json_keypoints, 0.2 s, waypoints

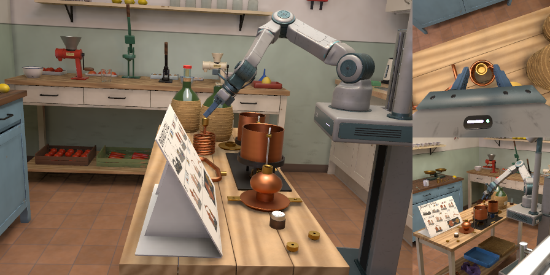R 625 19 931, 61 -9 -79, -14 -99 0, 54. Base. Camera 544 1585 1231, 5 -97 -25, -100 -7 5
{"arm": {"points": [552.1, 29.7, 1025.7, 630.2, 55.9, 931.0, 619.8, -17.3, 931.0]}, "base": [0.0, 0.0, 0.000]}

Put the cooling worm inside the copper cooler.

{"arm": {"points": [558.1, 28.5, 1003.3, 636.7, 55.0, 909.0, 626.3, -18.1, 908.7]}}
